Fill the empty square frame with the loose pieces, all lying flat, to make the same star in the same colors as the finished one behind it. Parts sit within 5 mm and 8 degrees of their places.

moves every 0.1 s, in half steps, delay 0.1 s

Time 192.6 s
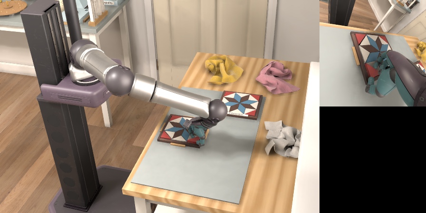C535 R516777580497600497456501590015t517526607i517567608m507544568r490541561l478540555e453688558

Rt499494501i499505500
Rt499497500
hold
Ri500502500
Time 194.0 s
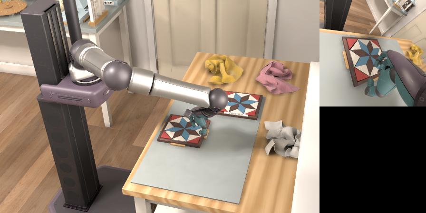C535 R519763587500600500456500590022t517521607i517573608m506544573r490541563l478540558e453681560

R543432582e534498520
R544444584r500499501l501499501
R540464577r500499501
R531484561
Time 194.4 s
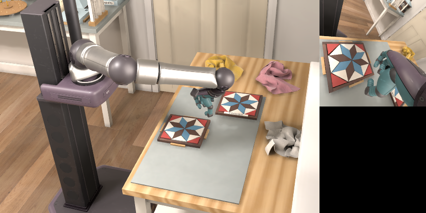C535 R527752601500600500456500590022t517521607i517572608m506544574r490541565l478540559e459680564

R517496537l500500501
R507500517
hold
hold
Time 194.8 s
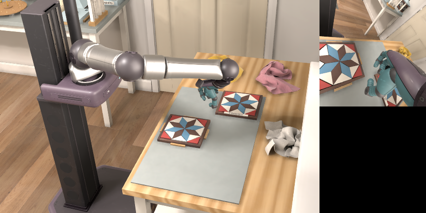C535 R530751607500600500456500590022t517521607i517572608m506544574r490540566l478539560e462680566

hold
hold
hold
hold
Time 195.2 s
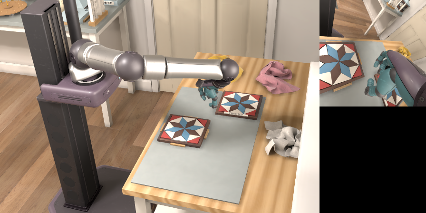C535 R530751607500600500456500590022t517521607i517572608m506544574r490540566l478539560e462680566

R497500500
hold
hold
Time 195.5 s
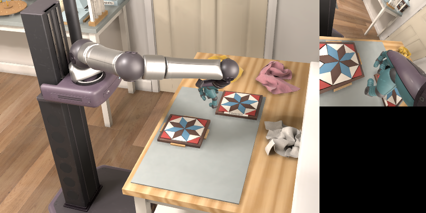C535 R530751607500600500456500590022t517521607i517572608m506544574r490540566l478539560e462680566

R499498498
done
